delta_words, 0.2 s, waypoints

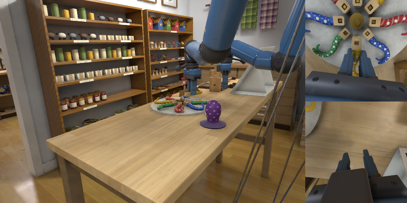R 387 211 1074, 0 100 0, 34 0 94, 34. L 192 224 1001, 0 100 0, -35 0 94, 18. Base. Camera 285, -1 25 97, 100 5 0

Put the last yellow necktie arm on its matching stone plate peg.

R right 0 L down 18 near 1 tipaway 0 close 18 B500500500
